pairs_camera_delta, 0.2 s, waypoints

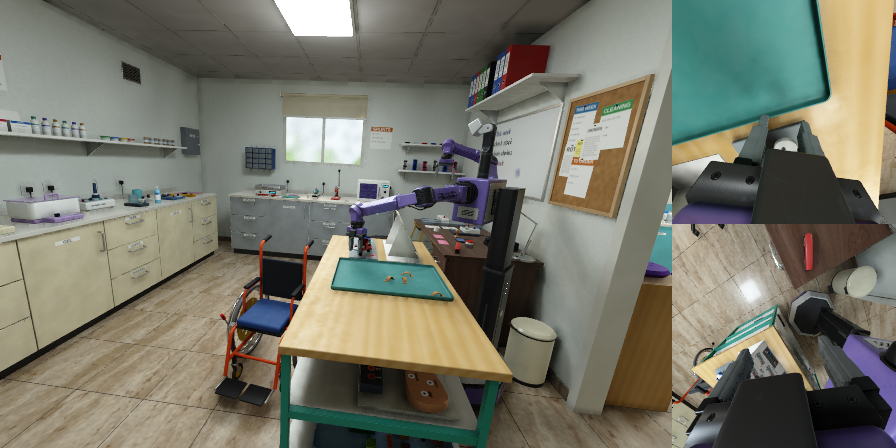R 758 -331 1960, -5 97 22, 91 14 -39, 94. L 103 136 1501, -5 97 22, -82 -17 55, 43. Base. Camera 523, 5 -97 -22

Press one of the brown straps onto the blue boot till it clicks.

R: position x=+1 y=+0 z=+0 | L: position x=+15 y=+1 z=-7 rotation rx=-0.1 ry=+0.0 rz=+0.1 | base forward=+0 left=+0 turn_left=+0.0
